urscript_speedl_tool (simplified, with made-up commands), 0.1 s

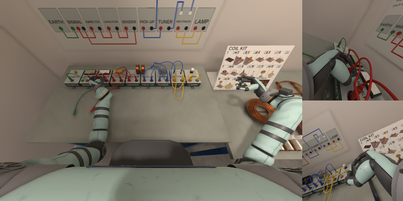R 410 382 325, -85 34 40, 42 0 91, 11, tips 15 23 91, 14 56 91, 5 36 62. L -365 509 487, 0 23 97, 100 0 0, 0, tips 15 -30 90, 16 -47 90, 6 -38 52. Base. Head 0 55. Camera 578, 0 86 50, 100 0 0

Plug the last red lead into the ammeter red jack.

right: speedl(in_tool([0.000, 0.000, 0.000, 0.00, 0.00, 0.00]), a=5)
right: rq_move(220)
right: set_thumb([0.000, 0.000, 0.000])
right: set_index([0.000, 0.000, 0.000])
right: set_middle([0.000, 0.000, 0.000])
left: speedl(in_tool([-0.030, 0.002, 0.012, 0.00, -0.09, 0.03]), a=5)
left: rq_move(255)
left: set_thumb([0.000, 0.000, 0.000])
left: set_index([0.000, 0.000, 0.000])
left: set_middle([0.000, 0.000, 0.000])
set_base([0.000, 0.000, 0.00])
set_head([0.00, 0.00])
